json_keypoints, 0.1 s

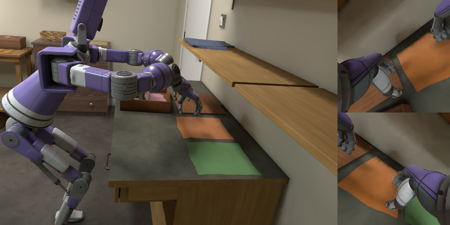R 641 -152 98, 2 0 -100, 100 0 2, 55, tips 15 12 124, 21 82 126, 4 82 126, -13 83 122. L 641 35 99, 2 0 -100, -100 0 -2, 55, tips 15 -12 124, 21 -82 125, 4 -82 126, -13 -83 122. Base. Camera 355 -1345 585, 15 91 -38, 99 -12 9
{"right": {"points": [637.9, -152.9, 217.9, 603.4, -152.4, 97.0, 678.4, -152.3, 98.9], "thumb": [14.9, 11.8, 124.2], "index": [21.2, 82.1, 125.5], "middle": [4.1, 81.6, 125.7], "ring": [-12.8, 82.7, 121.8]}, "left": {"points": [638.3, 34.6, 218.8, 603.7, 34.8, 97.9, 678.8, 34.8, 99.7], "thumb": [14.8, -11.7, 124.4], "index": [21.2, -81.7, 125.1], "middle": [4.1, -81.8, 125.6], "ring": [-13.0, -82.7, 121.8]}, "base": [0.0, 0.0, 0.000]}

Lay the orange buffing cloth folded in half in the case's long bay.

{"right": {"points": [670.1, -178.5, 203.9, 634.8, -178.0, 83.0, 711.3, -177.9, 84.9], "thumb": [14.9, 11.2, 124.2], "index": [21.2, 82.6, 125.5], "middle": [4.0, 81.8, 125.7], "ring": [-12.7, 83.2, 121.8]}, "left": {"points": [670.5, 9.0, 203.8, 635.0, 8.9, 82.9, 711.8, 9.5, 84.8], "thumb": [14.8, -10.6, 124.4], "index": [21.2, -81.8, 125.1], "middle": [4.1, -82.0, 125.6], "ring": [-13.0, -83.2, 121.8]}, "base": [0.0, -0.1, 0.000]}
